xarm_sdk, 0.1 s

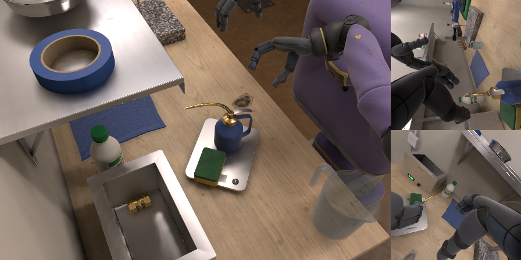R 420 -177 339, 0 0 -100, 100 0 0, 83, tips 17 -11 104, 26 92 107, 7 92 107. L 415 -53 264, 74 15 -65, -36 92 -19, 54, tips 17 -5 105, 26 -75 107, 7 -75 107. Camera 829 432 824, -26 -56 -78, -90 44 -1
right.set_servo_cartesian([419.5, -176.9, 339.2, -179.9, 0.0, 90.0])
right.set_gripper_position(850)
right.move_thumb(16.7, -10.8, 104.2)
right.move_index(26.3, 91.7, 106.6)
right.move_middle(7.2, 91.7, 106.6)
left.set_servo_cartesian([414.5, -53.0, 264.5, -163.9, 47.3, -146.8])
left.set_gripper_position(561)
left.move_thumb(16.6, -4.9, 105.5)
left.move_index(26.3, -75.0, 106.7)
left.move_middle(7.2, -75.0, 106.7)

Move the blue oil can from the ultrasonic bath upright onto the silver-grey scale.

right.set_servo_cartesian([419.2, -177.1, 339.0, -179.9, 0.0, 89.9])
left.set_servo_cartesian([414.7, -53.1, 263.8, -164.0, 47.3, -146.9])
left.set_gripper_position(559)
left.move_thumb(16.5, -5.1, 105.5)
left.move_index(26.3, -74.7, 106.8)
left.move_middle(7.2, -75.6, 106.7)
